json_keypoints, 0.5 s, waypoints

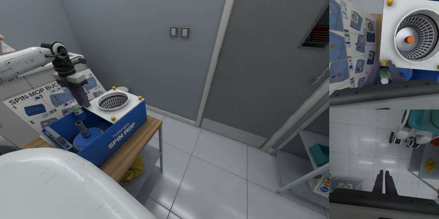R 361 -280 310, 0 2 -100, -6 100 2, 9. L 313 673 190, 0 1 -100, 29 -96 -1, 32. Base. Head 34 40. Camera 140 48 569, 63 43 -65, 56 -83 0
{"right": {"points": [361.5, -281.6, 429.8, 362.3, -294.0, 309.6, 360.4, -265.4, 310.1]}, "left": {"points": [312.3, 671.6, 309.7, 320.1, 648.1, 189.5, 304.9, 697.4, 189.9]}, "base": [0.0, 0.0, 0.000], "head": [0.599, 0.701]}

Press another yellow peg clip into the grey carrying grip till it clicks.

{"right": {"points": [361.5, -281.6, 429.8, 362.3, -294.3, 309.6, 360.4, -265.1, 310.0]}, "left": {"points": [311.7, 671.4, 351.9, 319.5, 647.7, 231.8, 304.4, 697.1, 232.1]}, "base": [-0.2, 0.0, 0.000]}
